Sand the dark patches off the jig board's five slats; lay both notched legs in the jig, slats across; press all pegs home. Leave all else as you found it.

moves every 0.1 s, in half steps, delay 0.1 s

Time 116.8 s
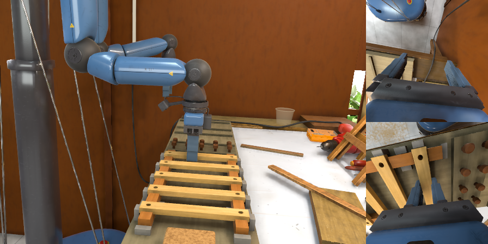C513 R510571458500600500509500600025e432504473 L485551612500600499509501600093e413504578

hold
hold
hold
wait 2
R500476500
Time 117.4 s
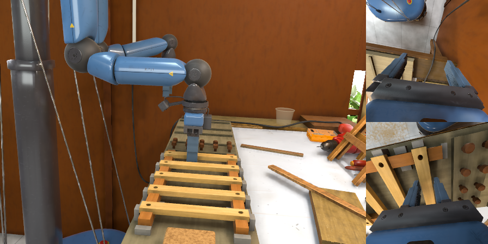C513 R510571458500600500509500600035e432504473 L485551611500600499509501600093e413504578

R503452503500500500490
R518448519
R537458539
R559476560
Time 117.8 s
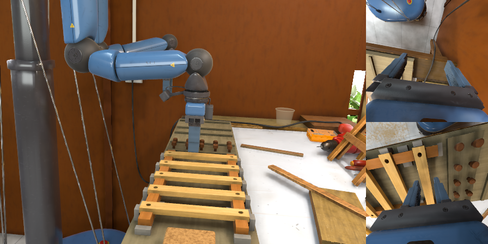C513 R512563460500600500509500600035e433504473 L485551611500600499509501600093e413504578

R570494571
R562508563
R543514545
R522514523
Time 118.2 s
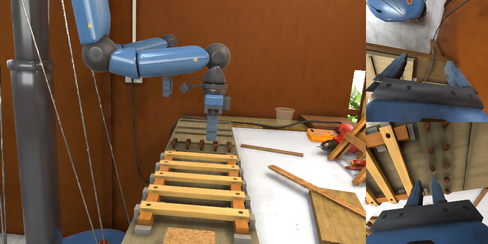C513 R525561474499600500509500600025e445503473 L485551612500600499509501600093e413504578

R507512507
R500508500
hold
hold
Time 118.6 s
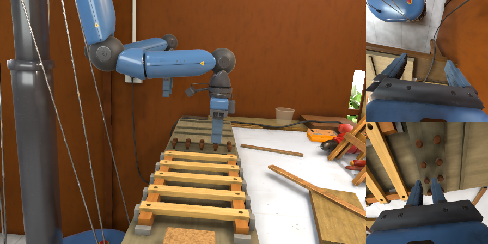C513 R528563477500600500509500600025e448502474 L485551611500600499509501600093e413504578

hold
R500508500
R500516500
R500516500
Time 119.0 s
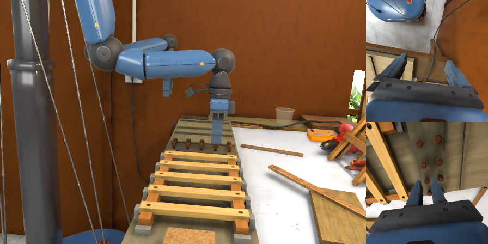C513 R528564477500600500509500600025e448502474 L485551612500600499509501600093e413504578

R500512500
hold
hold
R500500500500500500475
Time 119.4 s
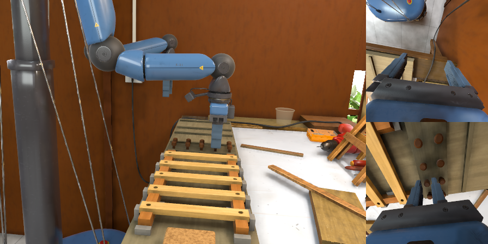C513 R528567477500600500509500600025e449502474 L485551611500600499509501600093e413504578

hold
R500502500
hold
hold
hold
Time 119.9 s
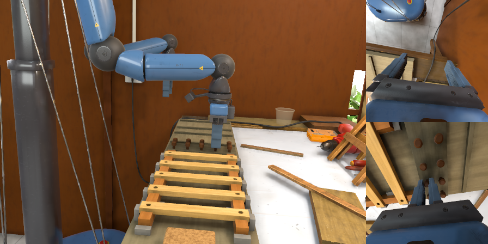C513 R528567477500600500509500600014e449502474 L485551611500600499509501600093e413504578

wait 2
R500474500
R500448497
R503444489
R511452473500500500500
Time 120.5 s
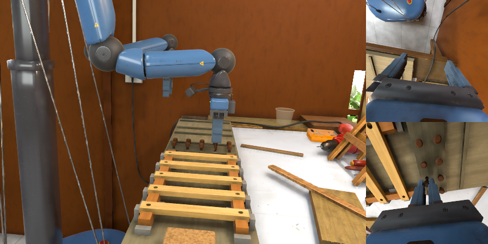C513 R528562477500600500509500600013e448502474 L485551611500600499509501600093e413504578

R524472444
R532490420
R532498423499500499500
R526500440
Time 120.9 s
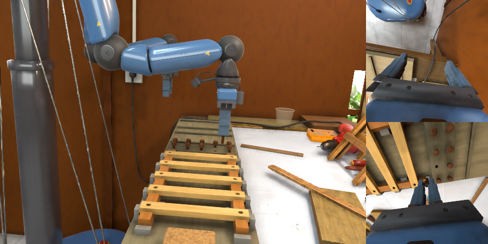C513 R533555466500600501509499600013e453501472 L485551612500600499509501600093e413504578

R514500462
R506498480
R502500493
hold
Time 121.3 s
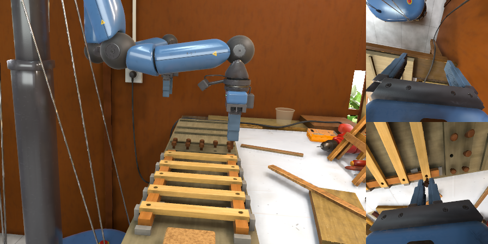C513 R537555456501600500509500600013e457500469 L485551611500600499509501600093e413504578

hold
hold
R500508500
R500518500501500501500
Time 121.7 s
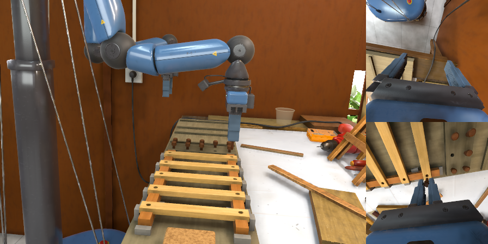C513 R537555456501600500509500600013e457500469 L485551611500600499509501600093e413504578

R500522500
R500520500
R500518500
R500518500
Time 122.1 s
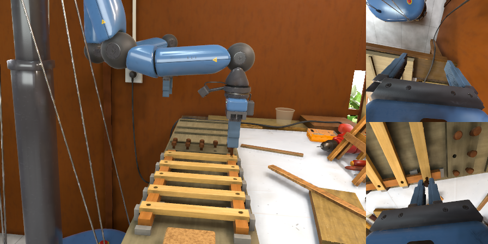C513 R537560456500600500509500600013e458500469 L485551612500600499509501600093e413504578

R500522500
R500526500
R500534500
R500536500
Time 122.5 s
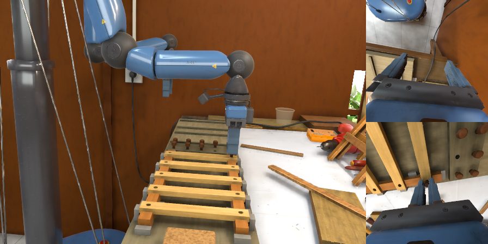C513 R537565456500600500509500600013e458500469 L485551612500600499509501600093e413504578

R497530500
R499520499500500500512
R499510499
R497498500
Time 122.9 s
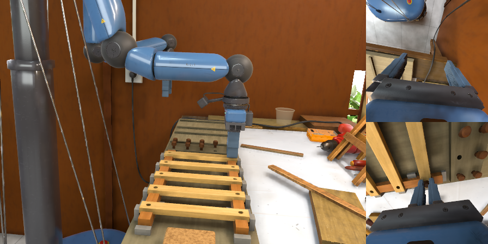C513 R537567456501600500509500600013e459499469 L484551612500600499509501600093e413504578

hold
R500494500
hold
hold
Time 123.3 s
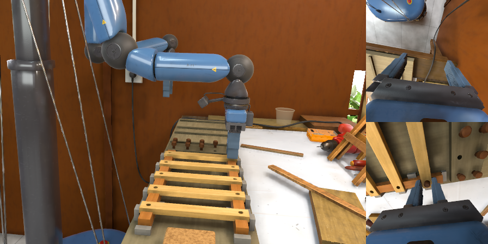C513 R537567456500600500509500600025e458500469 L485551611500600499509501600093e413504578

hold
hold
hold
hold
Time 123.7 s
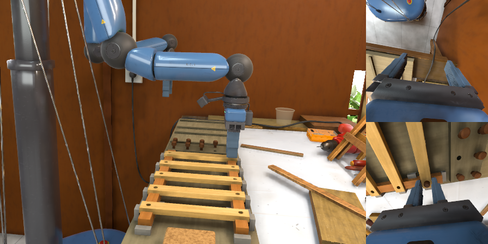C513 R537566456500600500509500600025e458500469 L485551612500600499509501600093e413504578

R499478501
R493460504
R475468518
R455484534
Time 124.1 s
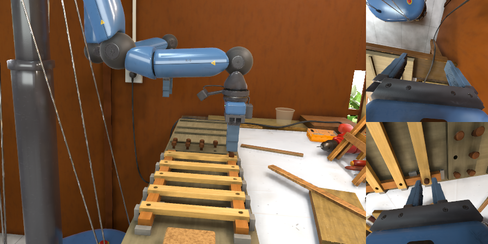C513 R536561457501600500509500600025e457500469 L485551611500600499509501600093e413504578

R433494552
R417498564
R413500568
R417502564
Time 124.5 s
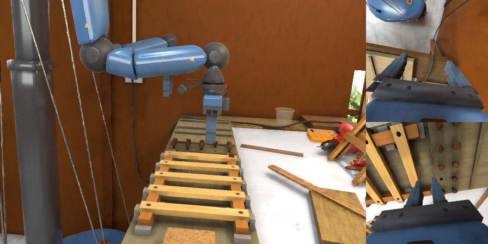C513 R520560469501600500509500600025e442503473 L485551611500600499509501600093e413504578

R435510550
R455516534
R478518518
R494516505
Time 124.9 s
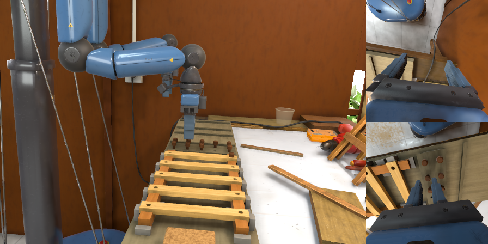C513 R507562479501600500509500600025e428504473 L485551612500600499509501600093e413504578

hold
hold
hold
hold
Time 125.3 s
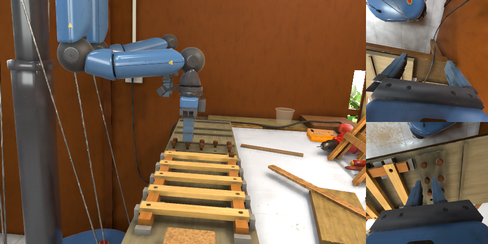C513 R507564479500600500509500600025e427504473 L485551611500600499509501600093e413504578

R500508500
R500516500
R500516500
R500512500
